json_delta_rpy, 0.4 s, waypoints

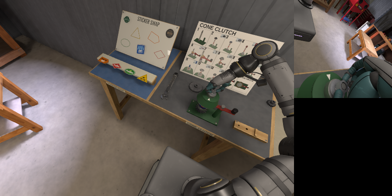R 442 113 993, 0 0 -100, -60 80 0, 9, tips 14 23 91, 15 54 92, 5 36 62. Base. Camera 1 194 1460, 48 28 -83, 50 -87 0

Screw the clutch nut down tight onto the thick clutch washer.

{"arm": {"position": {"x": 0.2, "y": 0.4, "z": 0.0}, "rotation": {"roll": 0.0, "pitch": 0.0, "yaw": -7.8}, "grip": 0.00, "thumb": {"thumb_x": -0.1, "thumb_y": 7.0, "thumb_z": -3.6}, "index": {"index_x": 1.6, "index_y": -9.2, "index_z": -3.5}, "middle": {"middle_x": 0.0, "middle_y": 0.0, "middle_z": -3.8}}, "base": {"forward": 0.0, "left": 0.9, "turn_left": 0.0}}
